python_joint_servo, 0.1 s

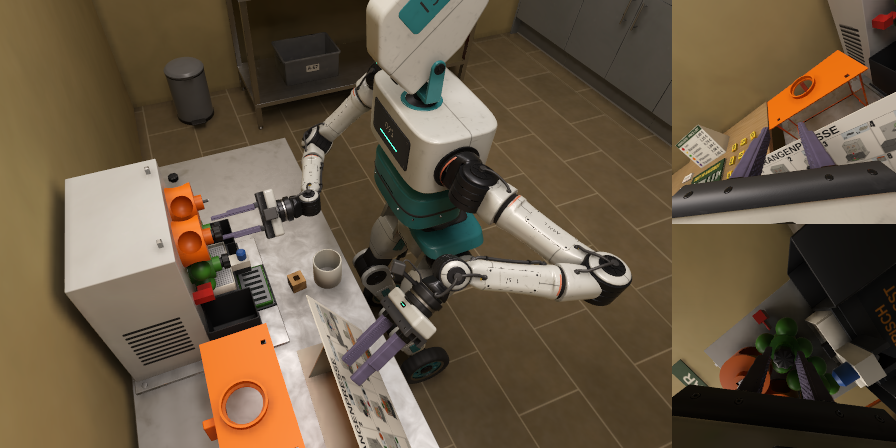R joints 38 17 -69 100 -46 -69 38, 615 -32 255, 100 2 0, -1 72 -69, 44. L joints 100 116 -94 138 48 -51 -164, 435 494 349, 84 23 -50, -6 -86 -50, 52. Torso joints 361. Base. Camera 598 834 1190, -23 -62 -75, -94 34 0
right.servo_j([0.663, 0.295, -1.211, 1.739, -0.799, -1.208, 0.665])
right.gripper.move(0.044)
left.servo_j([1.741, 2.018, -1.641, 2.404, 0.834, -0.893, -2.862])
left.gripper.move(0.052)
torso.move(0.361)
base.move(0.000, 0.000, 0.000)

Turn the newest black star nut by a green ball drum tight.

right.servo_j([0.675, 0.289, -1.214, 1.746, -0.785, -1.219, 0.622])
